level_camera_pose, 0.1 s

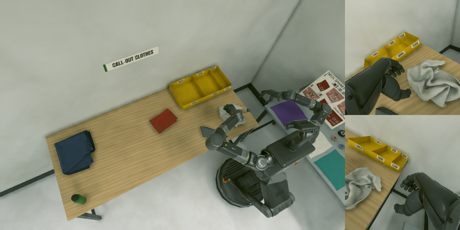R 839 1539 981, -31 95 -6, -53 -12 84, 51, tips 15 14 124, 21 80 125, 4 80 125, -13 80 122, -27 82 109. L 544 1556 859, 16 98 14, 31 8 -95, 51, tips 15 -14 124, 21 -80 125, 4 -80 125, -13 -80 122, -28 -83 109. Base. Camera 1736, 3 88 47, 100 -4 0
R710885495469595494447488584051t500500500i500500500m500500500r500500500l500500500 L636889465516598514531508405051t500500500i500500500m500500500r500500500l500500500 B500500500

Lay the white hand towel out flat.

R714884497467594493445487582051i499500500r500499500l500499500 L643890471515598511524507403052i500501500r500501500l500501500
